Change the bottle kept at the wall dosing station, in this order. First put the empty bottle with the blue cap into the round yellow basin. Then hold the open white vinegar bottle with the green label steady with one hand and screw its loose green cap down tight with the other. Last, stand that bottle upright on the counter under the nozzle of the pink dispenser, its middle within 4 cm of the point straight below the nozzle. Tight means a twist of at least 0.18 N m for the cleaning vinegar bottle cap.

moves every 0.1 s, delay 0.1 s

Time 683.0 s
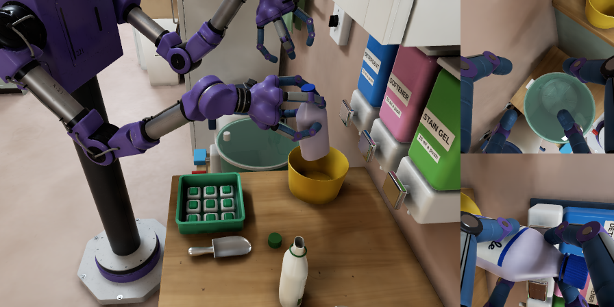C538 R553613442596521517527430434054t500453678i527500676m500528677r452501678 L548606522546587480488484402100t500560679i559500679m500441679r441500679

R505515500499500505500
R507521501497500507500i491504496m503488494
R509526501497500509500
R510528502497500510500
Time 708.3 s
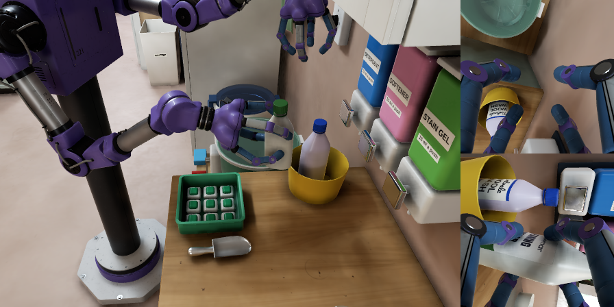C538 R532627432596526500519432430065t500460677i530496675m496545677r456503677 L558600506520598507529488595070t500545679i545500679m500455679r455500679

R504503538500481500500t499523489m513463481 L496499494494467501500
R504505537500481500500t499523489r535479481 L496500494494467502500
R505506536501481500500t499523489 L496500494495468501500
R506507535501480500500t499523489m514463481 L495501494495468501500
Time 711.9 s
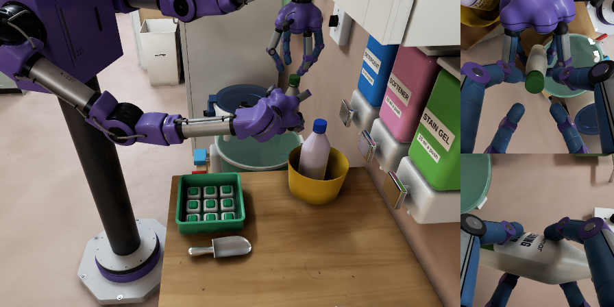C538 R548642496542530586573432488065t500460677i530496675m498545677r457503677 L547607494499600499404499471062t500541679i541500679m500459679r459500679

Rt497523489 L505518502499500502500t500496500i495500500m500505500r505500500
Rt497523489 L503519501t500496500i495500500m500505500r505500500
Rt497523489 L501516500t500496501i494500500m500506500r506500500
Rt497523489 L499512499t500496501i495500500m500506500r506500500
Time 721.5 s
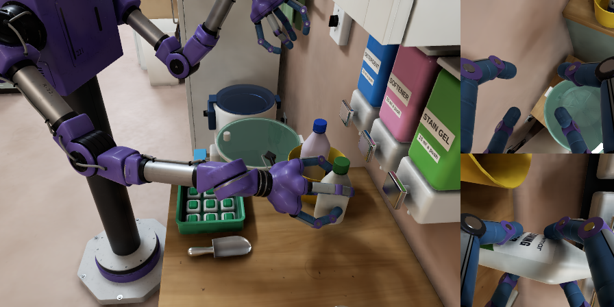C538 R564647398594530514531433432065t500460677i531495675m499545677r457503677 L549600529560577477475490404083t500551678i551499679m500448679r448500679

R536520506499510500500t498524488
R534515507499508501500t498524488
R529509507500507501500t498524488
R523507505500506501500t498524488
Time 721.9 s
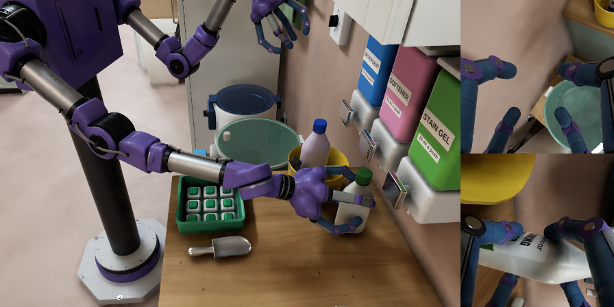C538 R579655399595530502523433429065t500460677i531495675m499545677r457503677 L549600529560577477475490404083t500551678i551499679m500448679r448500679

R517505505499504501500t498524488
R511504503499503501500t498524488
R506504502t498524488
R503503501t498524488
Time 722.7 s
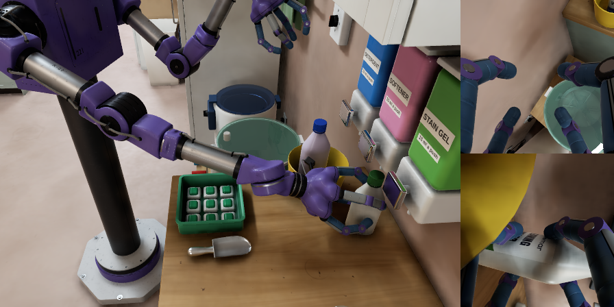C538 R585658400595530497519433428065t500460677i531495675m499545677r457503677 L549600529560577476475490404083t500551678i551499679m500448679r448500679

Rt498523489i477520487m514464481r533481483
Rt499511496i488509495m504482494r517491494
Rt500499500i500500501m500500501r500500501
Rt500498500i502500500m500502500r498500500
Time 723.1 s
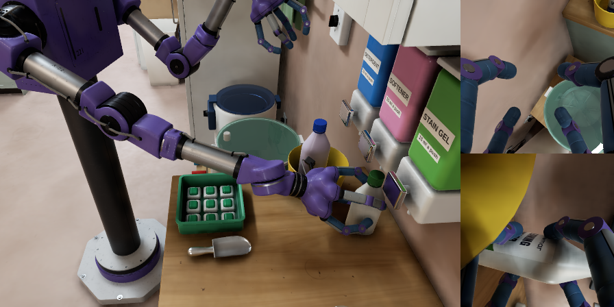C538 R585658400595531497519433428066t500459677i531495676m498545677r457504677 L549600529560577476475490404083t500551678i551499679m500448679r448500679

Rt500496500i504501500m501504500r496499500
Rt500488500i521504501m501512500r488497500
R500501500t500475501i537505502m502524501r475496501
Rt500480501i533505501m501517501r480497501
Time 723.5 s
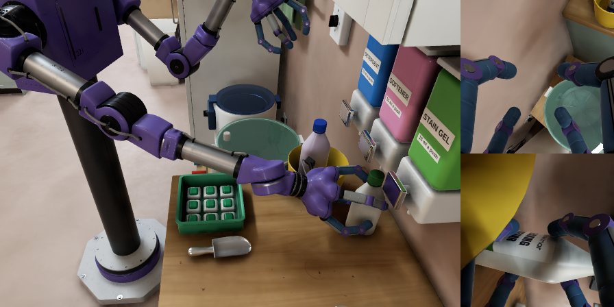C538 R585658400595531497519433428084t500449678i543496677m499553678r448502678 L549600529560577476475490404083t500551678i551499679m500448679r448500679

Rt500490501i516503501m501508501r490498501
hold
Ri498500501r501500500
Rr501500500
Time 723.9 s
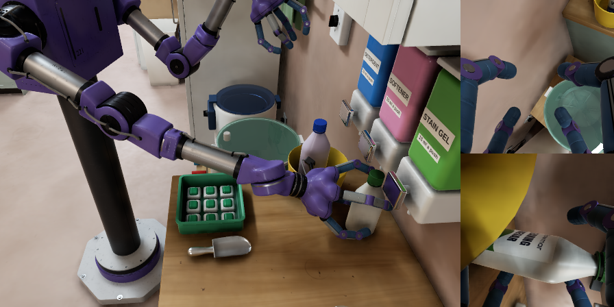C538 R585658400595531497519433428112t500434679i567500679m500566679r433500679 L549600529560577476475490404083t500551678i551499679m500448679r448500679

R500499500i499500500
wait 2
R500500500
hold
R498499500
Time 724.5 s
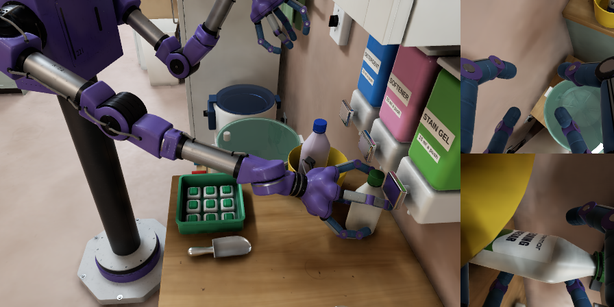C538 R586657400595531497519433428112t500434679i565500679m500566679r434500679 L549600529560577476475490404083t500551678i551499679m500448679r448500679

R495499499500499500500
R489499498500497499500
R484497498501496499500
R476496497501495500500
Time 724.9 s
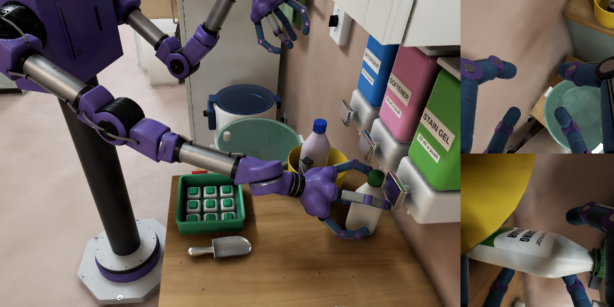C538 R583657400595530498520433429112t500434679i566500679m500566679r434500679 L549600529560577476475490404083t500551678i551499679m500448679r448500679

R470492495500494500500
R464490494500494500500
R461487494500494499500
R458485495500495499500
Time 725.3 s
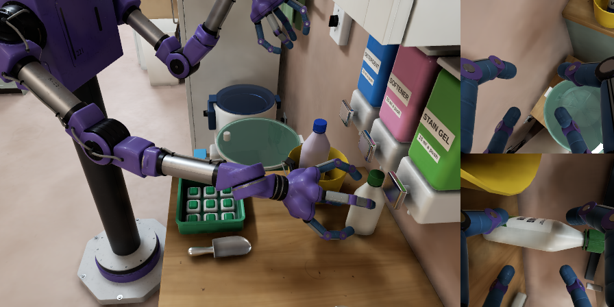C538 R571654398595531505526433430112t500434679i566500679m500566679r434500679 L549600529560577476475490404083t500551678i551499679m500448679r448500679

R456485494
R458486496500498500500
R463487498
R472490499
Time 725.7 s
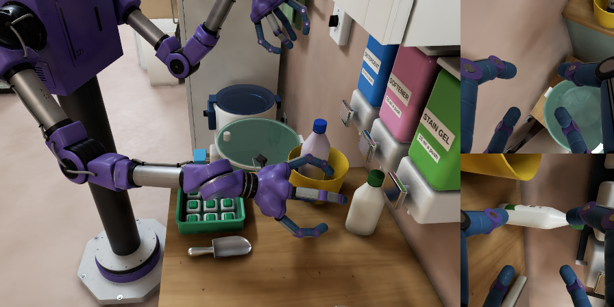C538 R553648396595531509528433431112t500434679i566500679m500566679r434500679 L548600529560577476475490404083t500551678i551499679m500448679r448500679

R482494500
R491497500
hold
R499500500
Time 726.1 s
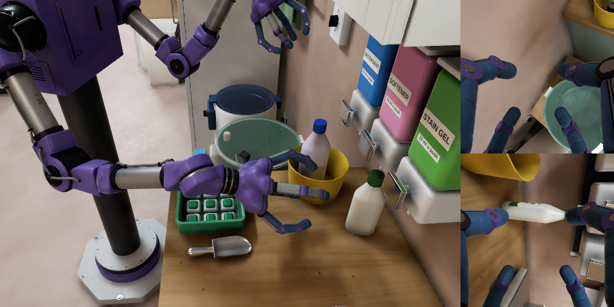C538 R545645396595531509528433431112t500434679i566500679m500566679r434500679 L549600529560577476475490404083t500551678i551499679m500448679r448500679

hold
hold
hold
hold
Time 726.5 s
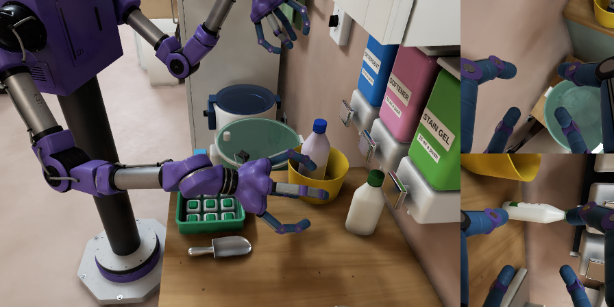C538 R544645396595531510529433431112t500434679i566500679m500566679r434500679 L549600529560577476475490404083t500551678i551499679m500448679r448500679

hold
hold
hold
hold
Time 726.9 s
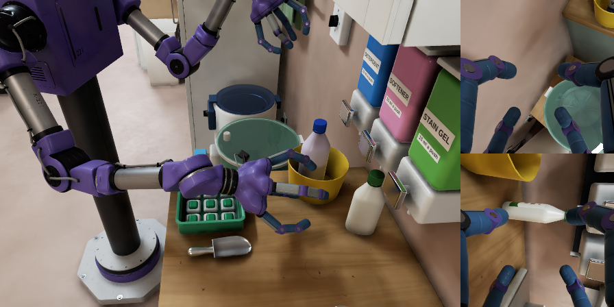C538 R544645396595531510529433431112t500434679i566500679m500566679r434500679 L549600529560577476475490404083t500551678i551499679m500448679r448500679

done
